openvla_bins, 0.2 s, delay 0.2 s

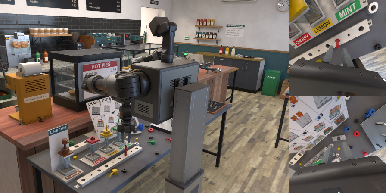R -89 25 1919, -4 96 29, 91 -8 40, 32. L -123 286 1571, -4 96 29, 98 -2 20, 29. Base. Camera 856, 3 -96 -29

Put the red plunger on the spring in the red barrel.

128 128 128 128 128 128 74 127 135 129 128 128 128 66 128 128 128
